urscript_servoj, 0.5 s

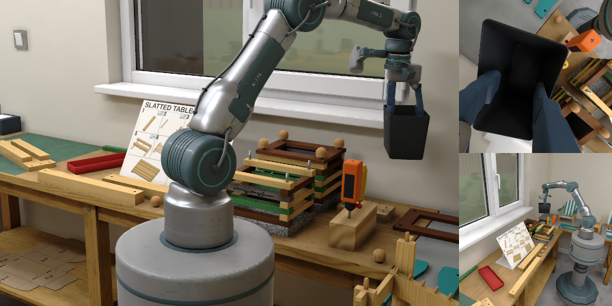R joints 42 34 70 0 77 -46, 503 -422 314, -1 1 -100, -8 100 1, 62. Torso joints 133. Base. Camera -1130 -325 647, 94 21 -27, 22 -98 0
servoj([0.7300, 0.5917, 1.2150, 0.0024, 1.3455, -0.8107])
rq_move(81)
set_torso([0.133])
set_base([0.000, 0.000, 0.0000])

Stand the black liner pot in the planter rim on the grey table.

servoj([0.7948, 0.8290, 1.0723, 0.0022, 1.2455, -0.6315])
rq_move(69)
